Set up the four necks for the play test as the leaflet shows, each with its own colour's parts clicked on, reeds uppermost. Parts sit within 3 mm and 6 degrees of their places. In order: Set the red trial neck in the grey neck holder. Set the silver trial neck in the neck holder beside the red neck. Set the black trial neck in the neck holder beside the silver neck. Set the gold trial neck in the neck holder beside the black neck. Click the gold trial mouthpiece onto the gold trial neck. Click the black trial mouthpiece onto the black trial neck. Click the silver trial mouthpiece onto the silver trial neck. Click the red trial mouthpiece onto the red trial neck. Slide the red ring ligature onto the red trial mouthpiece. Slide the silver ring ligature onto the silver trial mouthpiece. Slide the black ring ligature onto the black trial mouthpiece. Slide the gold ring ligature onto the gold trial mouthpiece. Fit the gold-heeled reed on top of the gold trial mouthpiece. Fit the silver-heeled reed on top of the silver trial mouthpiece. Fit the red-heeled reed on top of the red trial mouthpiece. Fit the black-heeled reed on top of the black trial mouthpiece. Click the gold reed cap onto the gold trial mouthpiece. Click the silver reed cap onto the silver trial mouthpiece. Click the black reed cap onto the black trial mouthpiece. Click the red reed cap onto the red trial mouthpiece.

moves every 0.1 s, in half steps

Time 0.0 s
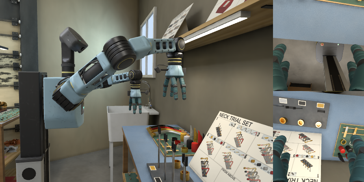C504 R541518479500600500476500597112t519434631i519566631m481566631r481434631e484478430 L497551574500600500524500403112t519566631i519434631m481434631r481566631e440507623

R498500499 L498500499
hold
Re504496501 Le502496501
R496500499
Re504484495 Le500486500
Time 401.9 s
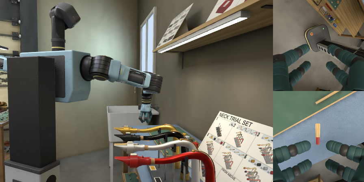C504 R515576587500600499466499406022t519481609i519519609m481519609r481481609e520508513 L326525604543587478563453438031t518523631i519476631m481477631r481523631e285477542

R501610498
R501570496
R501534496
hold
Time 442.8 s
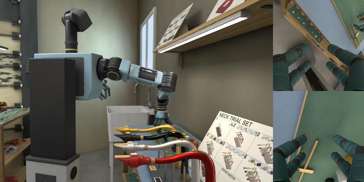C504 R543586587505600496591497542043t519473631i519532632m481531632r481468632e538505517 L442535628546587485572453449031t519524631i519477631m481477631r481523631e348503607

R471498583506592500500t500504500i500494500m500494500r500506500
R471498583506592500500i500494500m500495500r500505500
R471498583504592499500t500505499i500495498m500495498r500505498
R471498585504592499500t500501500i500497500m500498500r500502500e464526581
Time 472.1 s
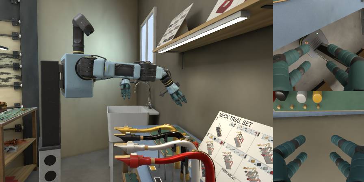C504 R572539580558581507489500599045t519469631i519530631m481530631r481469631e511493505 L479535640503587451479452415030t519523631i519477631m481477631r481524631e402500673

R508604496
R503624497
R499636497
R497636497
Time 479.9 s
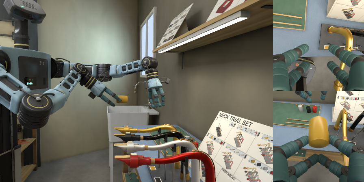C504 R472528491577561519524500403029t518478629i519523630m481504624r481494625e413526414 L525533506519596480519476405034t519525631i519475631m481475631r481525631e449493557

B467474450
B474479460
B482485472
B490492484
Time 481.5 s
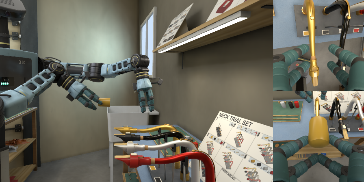C504 R458529469578562508511500401029t518478629i519523630m481504624r481494625e388526400 L512533478516596477507476403034t519525631i519475631m481475631r481525631e443493537

R496522499 L496524501t500496499i500505499m500505499r500495499
R499548502 L497550503t500484495i500523492m500522492r500477492
R501576503 L497578503500498500500t500492498i500511497m500511497r500489497
R501592503e473530493 L499586502t500482493i500527488m500527488r500473488
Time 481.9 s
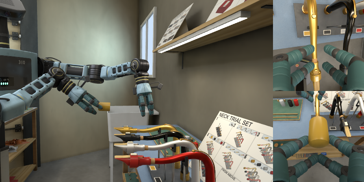C504 R458533469578562508511500401029t518478629i519523630m481504624r481494625e386529400 L512538478516596477507476403015t519517629i519485628m481485628r481515629e443496538

R499600502e471530493 L500580500500498500500t500507503i500489504m500490504r500510504
R499602504501502498500e472528497 L501568496
R497592501e475526500 L501552492
R497576501 L501538492
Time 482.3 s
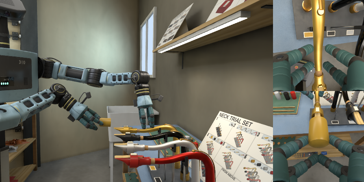C504 R459551470579561508510500401029t518478629i519523630m481504624r481494625e381534399 L513552478516596477508476403019t519519631i519484630m481483630r481517630e442501536

R496548501 L500522494
Lt500501500i500499500
L496500499r500501500
R498500499
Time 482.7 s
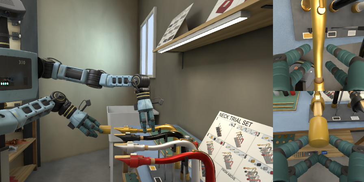C504 R458559470579561508510500400029t518478629i519523630m481504624r481494625e379536399 L513556477516596477508476403028t519522631i519478631m481478631r481522631e442502535

hold
Lt500495500i500505500m500505500r500494500
hold
Lt500495500i500505500m500505500
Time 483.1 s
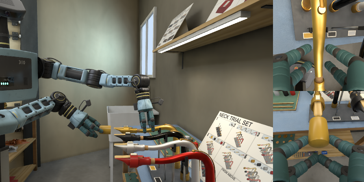C504 R459559470579561508510500400029t518478629i519523630m481504624r481494625e379536399 L513556477516596477508476403022t519519631i519481631m481481631r481519631e442502535

Lt500495500i500505500m500505500r500494500
L497498501t500495500i500505500m500505500r500494500
Lt500497500i500501500m500505500r500494500
Lt500494497i500510496m500509496r500490496
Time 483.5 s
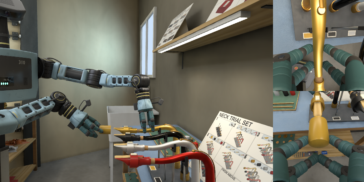C504 R458559470579561508510500400029t518478629i519523630m481504624r481494625e379536399 L513556477516596477508476403016t519515632i519483632m481484632r481514632e442502535

Lt500482491i500528486m500527486r500473485
R498498499 Lt500472483i500542471m500540471r500460470
Lt500470481i500544466m500543466r500457465
L496496499500498500500r500458466
R506498502t500533484i500449461 Lt500471482i500543467m500542467
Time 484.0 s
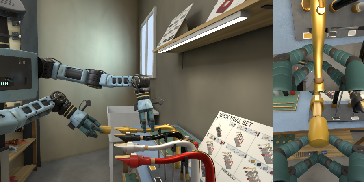C504 R459559470579561508510500400029t518478629i519523630m481504624r481494625e379536399 L513556477516596477508476403012t519513630i519485631m481486630r481512631e442502535

R522500503499500502500
R538502506 L496496501500500500500
R546506506
R546506506 L494498500
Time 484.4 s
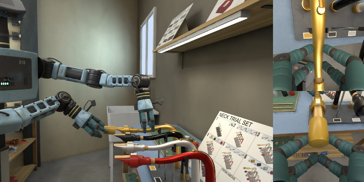C504 R464559471578562508510500400029t518478630i519523630m481504624r481494625e381535402 L513556477516596478508476403012t519513630i519485631m481486630r481512631e442502534

R545504504e521484519 L492498499
R537502503e520484517
R525500502 L492496499
R512498502 L490496499
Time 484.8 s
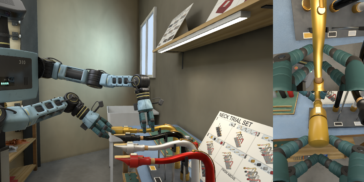C504 R472560472578562507510500400029t518478630i519523630m481504624r481494625e385532406 L513557477516596478508476403012t519513630i519485631m481486631r481512631e442502535

R506498500 L490496499
R508498501 L488496498
R513498500 L486496498
hold
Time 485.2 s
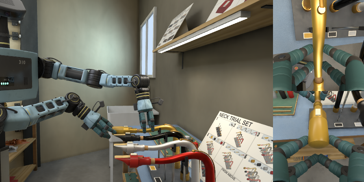C504 R473560472578562508510500400029t518478630i519523630m481504624r481494625e385532406 L513556477516596478508476403012t519513630i519485631m481486631r481512631e442502535

R511500499t500535481i500450465
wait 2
R503500499t501527488i500459477m500477484r500524484 L492496499t500477487i500535478m500534478r500466477
R496498499t501510497i500484495m500492495r500509495 L496496499t500492497i500513495m500513495r500487495
R494498498t500499500i500501500m500501500r500499500 L498496499t500501500i500499500m500499500r500501500
